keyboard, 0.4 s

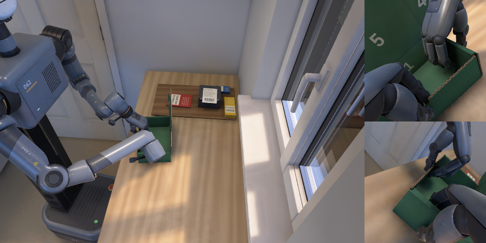R -141 1043 713, -1 100 -1, -15 1 99, 19, tips 17 43 123, 26 79 124, 6 78 124, -15 76 121. L -205 1018 832, -9 100 -1, -99 -9 9, 0, tips 17 -38 124, 24 -53 125, 6 -51 123, -13 -48 121. Base. Camera 1896, 0 74 67, 100 0 0

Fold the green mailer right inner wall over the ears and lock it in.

R> x19 thumb 1 11 -6 index -1 -8 -2 middle 0 -5 -1 ring 0 -4 0
